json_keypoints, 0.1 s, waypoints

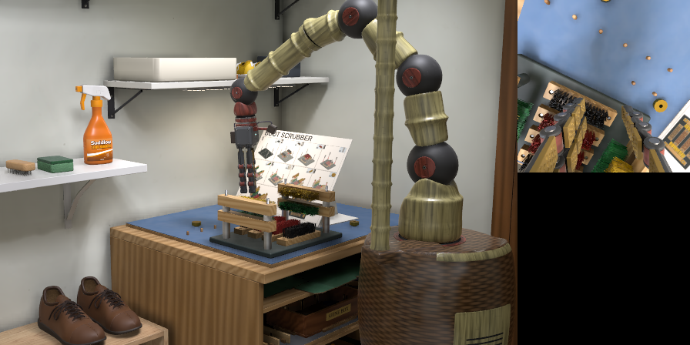R 503 309 157, -2 -7 -100, 80 -61 2, 47. Base. Camera -1406 1107 541, 91 -39 -17, -40 -92 1
{"arm": {"points": [505.8, 317.3, 276.3, 476.2, 329.6, 155.9, 529.8, 288.7, 157.4]}, "base": [0.0, 0.0, 0.000]}

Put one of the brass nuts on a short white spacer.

{"arm": {"points": [542.7, 349.8, 246.2, 512.5, 360.3, 125.7, 572.7, 329.9, 126.8]}, "base": [0.4, -0.2, 0.000]}
